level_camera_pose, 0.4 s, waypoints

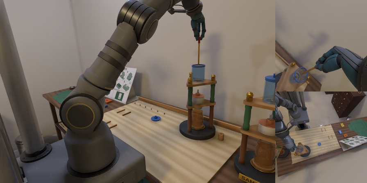R 267 16 786, 6 100 8, 74 -10 67, 0, tips 13 32 104, 17 42 105, 3 47 106. Base. Camera 492, -2 30 95, 100 8 0
R567504446506600508574490567000t500500500i500500500m500500500 B500500500

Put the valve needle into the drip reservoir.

R567513446505600507574491567000t499504499i501499499m500497499
